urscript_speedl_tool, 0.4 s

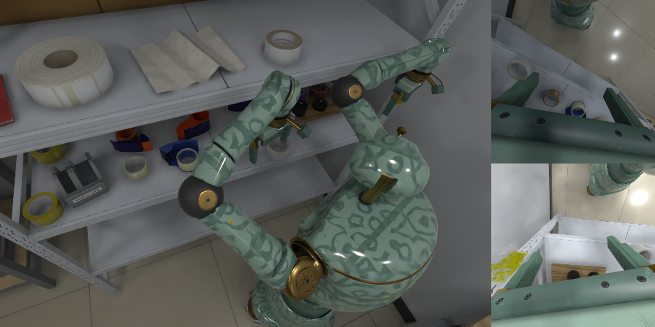R 577 645 735, 0 100 0, -76 0 -65, 110. L 101 610 486, 0 100 0, -76 0 -65, 110. Base. Camera 952, 5 82 58, 100 -6 0

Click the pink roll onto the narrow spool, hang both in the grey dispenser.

speedl(in_tool([-0.025, -0.007, 0.075, 0.16, -0.04, -0.32]), a=5) # right
rq_move(0) # right
speedl(in_tool([0.000, 0.000, 0.000, 0.00, 0.00, 0.00]), a=5) # left
rq_move(0) # left
set_base([0.000, 0.000, 0.000])
